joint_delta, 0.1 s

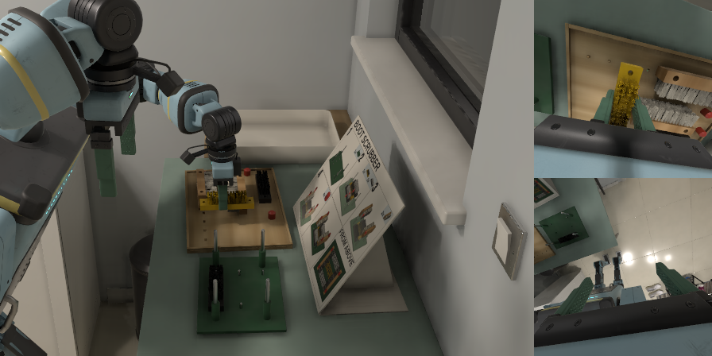R joints 15 142 56 91 -34 111 -135, 351 -251 497, 0 0 -100, 0 -100 0, 110. L joints 115 73 -92 118 87 -86 -127, 432 366 70, 1 0 -100, -15 99 0, 31. Torso joints 395. Base. Camera 580 -1086 960, -2 87 -49, 100 4 3

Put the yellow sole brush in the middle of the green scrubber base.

R499499499500499499500500 L554479526501551437563489 B500500500
